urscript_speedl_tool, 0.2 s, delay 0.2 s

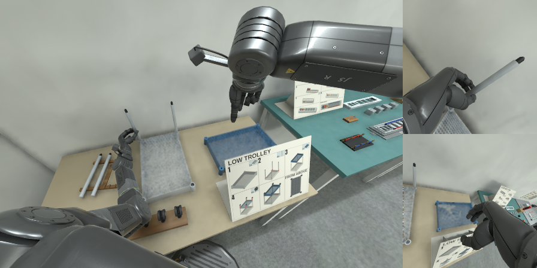R 100 257 347, 0 100 0, 33 0 95, 44, tips 15 17 124, 24 77 125, 6 76 125, -10 40 66, -21 39 60. L -388 587 603, 45 -1 89, 89 1 -45, 10, tips 15 -36 124, 23 -61 125, 4 -61 125, -10 -41 61, -21 -40 55. Base. Head 19 45. Camera 725, 0 71 70, 100 0 0

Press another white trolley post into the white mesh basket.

speedl(in_tool([-0.003, -0.002, -0.001, 0.00, 0.00, 0.00]), a=5) # right
rq_move(138) # right
set_thumb([0.000, 0.000, 0.000]) # right
set_index([0.000, 0.000, 0.000]) # right
set_middle([0.000, 0.000, 0.000]) # right
set_ring([0.000, 0.000, 0.000]) # right
set_little([0.000, 0.000, 0.000]) # right
speedl(in_tool([-0.002, 0.003, 0.002, 0.00, 0.00, 0.00]), a=5) # left
rq_move(255) # left
set_thumb([0.000, 0.000, 0.000]) # left
set_index([0.000, 0.000, 0.000]) # left
set_middle([0.000, 0.000, 0.000]) # left
set_ring([0.000, 0.000, 0.000]) # left
set_little([-0.001, -0.005, -0.002]) # left
set_base([0.000, 0.000, 0.00])
set_head([0.00, 0.00])
